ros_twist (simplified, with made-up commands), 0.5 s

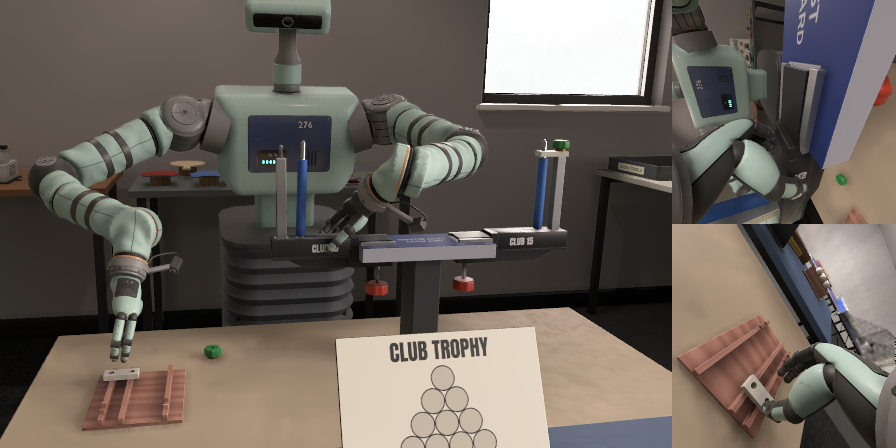R 538 -327 65, 0 -18 -98, 100 1 0, 36, tips 13 15 104, 17 64 105, 3 64 105. L 494 18 221, 0 -66 -75, 100 -1 0, 34, tips 13 -13 105, 19 -59 105, 4 -60 105. Base. Camera 1562 -181 498, -96 19 -22, 19 98 2

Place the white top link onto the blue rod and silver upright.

right_twist: {linear: {x: -0.001, y: -0.006, z: -0.067}, angular: {x: 0.00, y: 0.00, z: 0.00}}
right_gripper: {position: 0.026}
right_thumb: {thumb_x: 0.000, thumb_y: 0.018, thumb_z: -0.002}
right_index: {index_x: 0.000, index_y: -0.009, index_z: -0.002}
right_middle: {middle_x: 0.000, middle_y: -0.005, middle_z: -0.002}
left_twist: {linear: {x: 0.000, y: 0.000, z: 0.000}, angular: {x: 0.00, y: 0.00, z: 0.00}}
left_gripper: {position: 0.019}
left_thumb: {thumb_x: 0.000, thumb_y: 0.000, thumb_z: 0.000}
left_index: {index_x: 0.000, index_y: 0.000, index_z: 0.000}
left_middle: {middle_x: 0.000, middle_y: 0.000, middle_z: 0.000}
cmd_vel: {linear: {x: 0.000, y: 0.000}, angular: {z: 0.000}}
